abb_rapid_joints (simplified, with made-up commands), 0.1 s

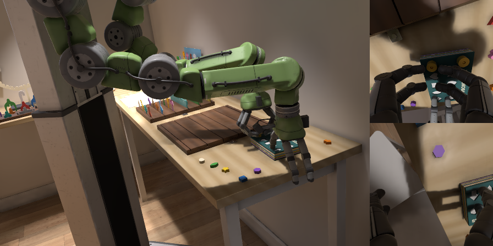R joints -23 7 51 29 150 105 57, 526 4 0, -1 5 -100, -38 92 5, 126, tips 19 -94 133, 18 94 133, -18 94 133, -18 -94 134. L joints -2 -34 65 67 46 -116 -114, 427 158 18, 6 -12 -99, 90 43 0, 22, tips 19 19 131, 18 -19 131, -18 -16 129, -18 15 129. Torso joints 717. Base. Camera 593 -839 454, -36 87 -34, 93 33 -16
T_ROB_R: MoveAbsJ [-22.7,7.3,51.5,28.6,149.9,105.1,57.1], v10, fine, tool0;
T_ROB_R: g_MoveTo 126.1;
T_ROB_R: Set_thumb [18.7,-93.7,133.2];
T_ROB_R: Set_index [18.4,94.3,133.3];
T_ROB_R: Set_middle [-18.4,94.2,133.4];
T_ROB_R: Set_ring [-18.4,-93.8,133.6];
T_ROB_L: MoveAbsJ [-1.6,-33.9,64.8,67.3,45.6,-115.8,-113.6], v10, fine, tool0;
T_ROB_L: g_MoveTo 22.5;
T_ROB_L: Set_thumb [18.9,19.2,130.9];
T_ROB_L: Set_index [18.4,-19.2,131.3];
T_ROB_L: Set_middle [-18.4,-15.6,129.2];
T_ROB_L: Set_ring [-18.4,15.4,129.2];
Set_torso [717.1];
Set_base [0.0,0.0,0.0];

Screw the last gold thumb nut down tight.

T_ROB_R: MoveAbsJ [-24.1,7.6,50.4,28.0,147.4,104.0,59.2], v80, fine, tool0;
T_ROB_R: Set_thumb [18.7,-93.6,133.2];
T_ROB_R: Set_index [18.4,83.0,140.0];
T_ROB_R: Set_middle [-18.4,86.0,138.0];
T_ROB_R: Set_ring [-18.4,-94.1,133.5];
T_ROB_L: MoveAbsJ [-2.2,-36.3,67.5,66.3,40.5,-110.5,-86.6], v150, fine, tool0;
T_ROB_L: g_MoveTo 22.1;
T_ROB_L: Set_thumb [18.9,19.1,131.0];
T_ROB_L: Set_index [18.4,-19.0,130.4];
T_ROB_L: Set_middle [-18.4,-18.2,130.5];
T_ROB_L: Set_ring [-18.4,18.4,130.2];
Set_base [0.0,-0.1,0.0];
